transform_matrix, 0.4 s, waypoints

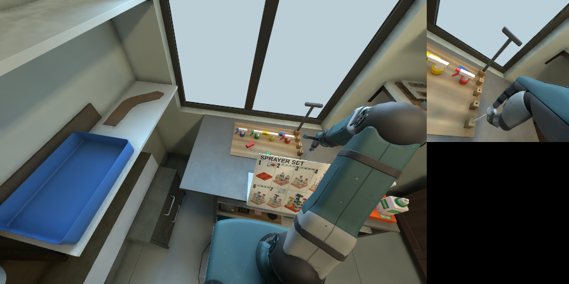R 607 -244 162, 0 0 -100, 90 -43 0, 6, tips 15 31 124, 16 62 126, 6 44 75. Base. Camera 14 187 855, 60 11 -79, 19 -98 0
matrix: 0.430 0.903 0.001 0.607 0.903 -0.430 -0.001 -0.244 0.000 0.001 -1.000 0.162; gripper: 0.006; thumb: 0.015 0.031 0.124; index: 0.016 0.062 0.126; middle: 0.006 0.044 0.075
base: 0.000 0.000 0.000

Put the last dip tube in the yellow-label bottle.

matrix: 0.431 0.902 0.000 0.607 0.902 -0.431 -0.002 -0.243 -0.002 0.001 -1.000 0.162; gripper: 0.000; thumb: 0.016 0.039 0.123; index: 0.017 0.053 0.124; middle: 0.006 0.044 0.073
